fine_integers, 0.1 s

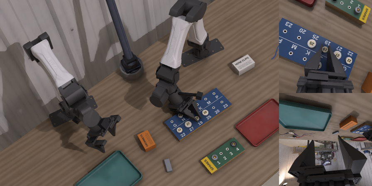R 324 -232 125, 53 33 -78, -62 78 -9, 75. L 348 126 32, 56 25 -79, 41 -91 0, 18. Camera 1106 -278 1649, -51 13 -85, 42 90 -11
32425,-23248,12529,-8491,23227,1753,7500,34806,12602,3212,-27834,-5977,-9605,1796

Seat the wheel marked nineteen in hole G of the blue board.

32432,-23233,12513,-8481,23232,1750,7500,34798,12592,3854,-27834,-5977,-9605,1555
